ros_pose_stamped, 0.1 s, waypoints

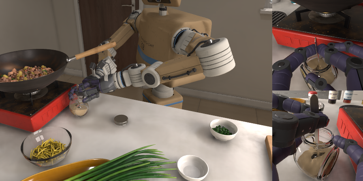R 516 239 68, 71 69 -14, 70 -72 0, 44, tips 0 -30 146, 0 30 146. L 514 244 105, 86 -42 -28, -44 -90 1, 0, tips 0 7 146, 0 -6 146. Camera 617 1011 514, -35 -80 -48, -91 40 0
right_pose: {position: {x: 0.5162, y: 0.2389, z: 0.0676}, orientation: {x: -0.699, y: -0.285, z: -0.608, w: 0.246}}
right_gripper: {position: 0.0435}
right_thumb: {thumb_x: 0.0000, thumb_y: -0.0301, thumb_z: 0.1458}
right_index: {index_x: 0.0000, index_y: 0.0300, index_z: 0.1461}
left_pose: {position: {x: 0.5145, y: 0.2440, z: 0.1045}, orientation: {x: 0.782, y: -0.177, z: 0.582, w: 0.138}}
left_gripper: {position: 0.0000}
left_thumb: {thumb_x: 0.0000, thumb_y: 0.0068, thumb_z: 0.1456}
left_index: {index_x: 0.0000, index_y: -0.0061, index_z: 0.1461}

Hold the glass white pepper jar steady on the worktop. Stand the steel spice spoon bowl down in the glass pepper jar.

right_pose: {position: {x: 0.5161, y: 0.2390, z: 0.0674}, orientation: {x: -0.698, y: -0.287, z: -0.608, w: 0.246}}
right_gripper: {position: 0.0291}
right_thumb: {thumb_x: 0.0000, thumb_y: -0.0188, thumb_z: 0.1434}
right_index: {index_x: 0.0000, index_y: 0.0140, index_z: 0.1421}
left_pose: {position: {x: 0.5145, y: 0.2441, z: 0.1045}, orientation: {x: 0.778, y: -0.179, z: 0.586, w: 0.136}}
left_gripper: {position: 0.0003}
left_thumb: {thumb_x: 0.0000, thumb_y: -0.0028, thumb_z: 0.1413}
left_index: {index_x: 0.0000, index_y: 0.0090, index_z: 0.1389}
